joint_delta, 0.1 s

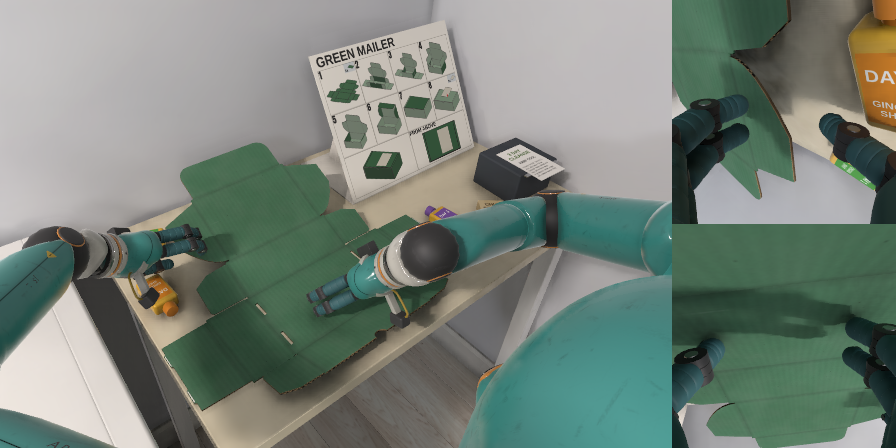R joints 72 41 -55 130 -156 102 172, 484 -60 22, 62 7 -78, -2 100 7, 86, tips 0 -52 146, 12 51 146, -12 51 147. L joints 102 62 -89 74 -36 34 74, 680 123 58, 32 -71 -63, 42 70 -57, 50, tips 0 34 145, 12 -33 147, -12 -33 146. Torso joints 385. Base. Camera 62 297 617, 60 -49 -64, -62 -78 2

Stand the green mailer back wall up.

R488505501495499477500499t500501501i500500500m500500500 L471501533519514487462501t500500500i500500500m500499500 B500500500
